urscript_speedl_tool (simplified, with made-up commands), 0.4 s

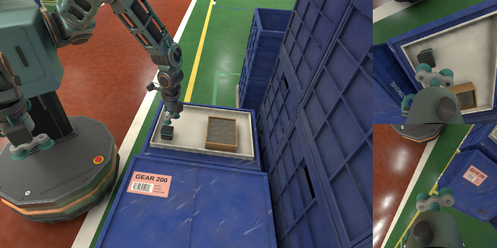R -318 377 310, 0 100 0, 81 0 59, 40. L -42 584 644, 0 100 -1, 67 1 74, 40. Camera 1137, 2 69 73, 100 -3 0

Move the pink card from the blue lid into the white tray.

right: speedl(in_tool([0.000, 0.000, 0.000, 0.00, 0.00, 0.00]), a=5)
right: rq_move(0)
left: speedl(in_tool([-0.087, -0.142, -0.119, 0.00, -0.01, 0.34]), a=5)
left: rq_move(0)
